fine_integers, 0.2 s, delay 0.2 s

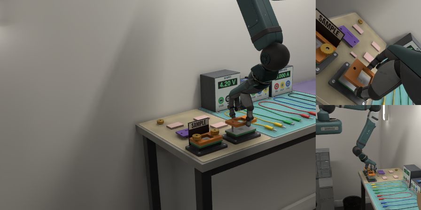R 381 -4 59, 1 1 -100, 100 -7 1, 31, tips 15 14 124, 15 75 125, 6 45 63. Camera -325 759 430, 80 -52 -29, -56 -82 -8
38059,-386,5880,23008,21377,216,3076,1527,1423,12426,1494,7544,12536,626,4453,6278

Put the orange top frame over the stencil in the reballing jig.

38170,-394,5217,23035,21378,198,1520,1610,2655,12333,1622,6273,12337,628,4463,6280
